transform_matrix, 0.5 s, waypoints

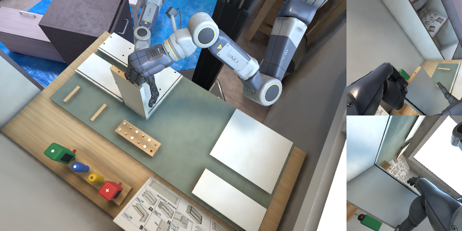R 534 -85 182, 100 -1 -5, 1 100 -1, 96, tips 14 -28 114, 21 121 115, 5 122 116, -13 123 112, -29 118 91. L 532 -62 318, 33 -23 -91, -76 51 -40, 0, tips 21 -44 80, 16 -54 126, 6 -43 74, -10 -40 66, -22 -38 60. Base. Camera 749 179 840, -33 -14 -93, -55 83 7
right matrix: -0.051 0.005 0.999 0.534 -0.011 1.000 -0.006 -0.085 -0.999 -0.012 -0.051 0.182; gripper: 0.096; thumb: 0.014 -0.028 0.114; index: 0.021 0.121 0.115; middle: 0.005 0.122 0.116; ring: -0.013 0.123 0.112; little: -0.029 0.118 0.091
left matrix: -0.561 -0.758 0.333 0.532 -0.828 0.513 -0.228 -0.062 0.001 -0.404 -0.915 0.318; gripper: 0.000; thumb: 0.021 -0.044 0.080; index: 0.016 -0.054 0.126; middle: 0.006 -0.043 0.074; ring: -0.010 -0.040 0.066; little: -0.022 -0.038 0.060
base: 0.000 0.000 0.000

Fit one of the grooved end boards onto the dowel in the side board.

right matrix: -0.057 0.014 0.998 0.536 0.001 1.000 -0.014 -0.085 -0.998 0.000 -0.057 0.181; thumb: 0.015 -0.028 0.113; little: -0.028 0.118 0.091
left matrix: -0.561 -0.769 0.306 0.534 -0.828 0.522 -0.205 -0.063 -0.002 -0.368 -0.930 0.333; index: 0.018 -0.043 0.123; middle: 0.006 -0.043 0.075
base: 0.000 0.001 0.000
